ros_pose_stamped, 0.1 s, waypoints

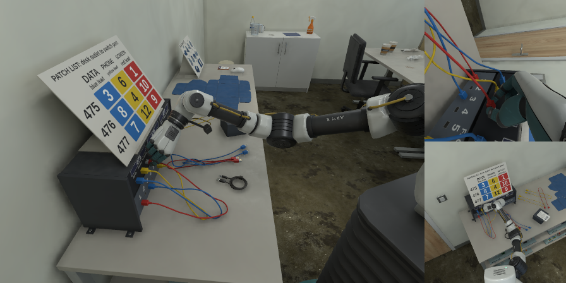R 611 -510 181, 61 -25 -75, 38 93 0, 2, tips 16 34 124, 16 58 126, 7 45 62, -10 43 56, -22 42 51. Base. Camera 634 115 683, -28 -76 -58, -94 35 0
pose: {position: {x: 0.6106, y: -0.5101, z: 0.1814}, orientation: {x: 0.179, y: 0.919, z: -0.067, w: 0.344}}
gripper: {position: 0.0023}
thumb: {thumb_x: 0.0160, thumb_y: 0.0343, thumb_z: 0.1240}
index: {index_x: 0.0157, index_y: 0.0583, index_z: 0.1257}
middle: {middle_x: 0.0067, middle_y: 0.0447, middle_z: 0.0624}
ring: {ring_x: -0.0104, ring_y: 0.0426, ring_z: 0.0559}
little: {little_x: -0.0219, little_y: 0.0421, little_z: 0.0510}
base: {forward: 0.0000, left: 0.0000, turn_left: 0.000}

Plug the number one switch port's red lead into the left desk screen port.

pose: {position: {x: 0.6130, y: -0.5111, z: 0.1815}, orientation: {x: 0.180, y: 0.919, z: -0.068, w: 0.345}}
gripper: {position: 0.0000}
thumb: {thumb_x: 0.0163, thumb_y: 0.0447, thumb_z: 0.1210}
index: {index_x: 0.0178, index_y: 0.0477, index_z: 0.1214}
middle: {middle_x: 0.0066, middle_y: 0.0450, middle_z: 0.0632}
ring: {ring_x: -0.0106, ring_y: 0.0429, ring_z: 0.0557}
little: {little_x: -0.0214, little_y: 0.0421, little_z: 0.0509}
base: {forward: 0.0000, left: -0.0003, turn_left: 0.000}
